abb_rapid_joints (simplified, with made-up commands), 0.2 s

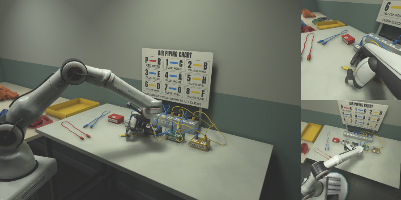R joints 55 43 81 -107 -90 126, 511 -340 17, -14 48 -87, 96 27 0, 10, tips 24 45 155, 25 89 157, 9 62 105, -14 57 94, -31 55 84. Torso joints 471. Base. Camera -599 -744 596, 93 22 -30, 24 -97 1
MoveAbsJ [54.9,42.9,81.5,-107.2,-90.2,125.7], v10, fine, tool0;
g_MoveTo 9.5;
Set_thumb [24.1,44.6,154.7];
Set_index [24.9,88.8,156.9];
Set_middle [9.3,62.0,104.9];
Set_ring [-13.8,57.1,93.9];
Set_little [-30.6,55.3,84.4];
Set_torso [471.1];
Set_base [0.0,0.0,0.0];

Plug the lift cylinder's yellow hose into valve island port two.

MoveAbsJ [54.6,41.9,85.0,-107.6,-87.4,122.9], v100, fine, tool0;
Set_thumb [24.7,44.7,154.7];
Set_index [24.8,88.5,156.7];
Set_middle [9.2,62.1,105.2];
Set_ring [-13.8,57.2,94.0];
Set_little [-29.9,55.4,83.9];
Set_base [-0.1,0.0,0.0];
